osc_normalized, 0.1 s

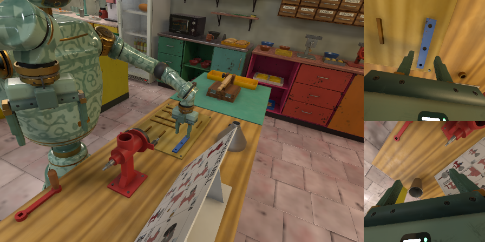R 410 -287 340, 0 0 -100, 50 87 0, 110. L 504 242 69, 0 0 -100, 100 -2 0, 47. Base. Camera 799 -523 622, -32 80 -51, 90 43 10

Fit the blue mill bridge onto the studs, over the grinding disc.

[0.000, 0.000, 0.000, 0.000, 0.000, 0.000, -1.00, 0.002, 0.000, -0.026, 0.000, 0.000, 0.000, 0.15, 0.000, 0.000, 0.000]
